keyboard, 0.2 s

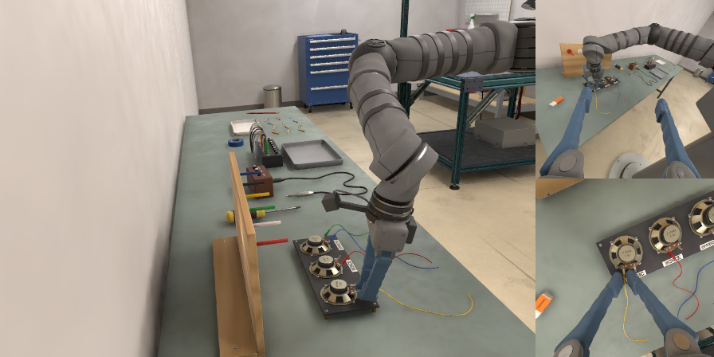R 147 466 632, -16 98 11, 10 -10 99, 8. L 486 209 532, -70 29 65, 65 -11 75, 124. Camera 505, -2 37 93, 100 6 0

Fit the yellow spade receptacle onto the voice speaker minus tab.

R> a1 f3
